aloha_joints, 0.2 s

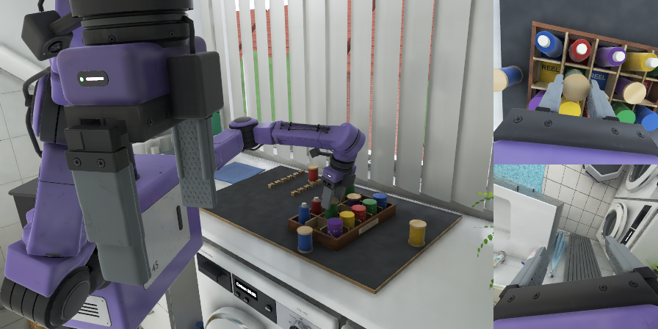R joints 162 -9 -53 59 86 -154 24, 403 -410 494, 0 0 -100, 0 100 0, 94. L joints 132 82 51 103 -37 -135 38, 408 473 105, -23 14 -96, 52 86 0, 41. Torso joints 742. Base. Camera 546 -631 622, -32 89 -33, 95 31 -7
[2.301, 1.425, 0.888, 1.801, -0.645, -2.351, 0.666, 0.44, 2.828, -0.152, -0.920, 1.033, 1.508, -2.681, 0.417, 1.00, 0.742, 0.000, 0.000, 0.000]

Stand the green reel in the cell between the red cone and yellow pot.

[2.254, 1.435, 0.877, 1.812, -0.735, -2.252, 0.605, 0.34, 2.828, -0.152, -0.921, 1.034, 1.507, -2.680, 0.415, 1.00, 0.742, 0.000, 0.000, 0.000]
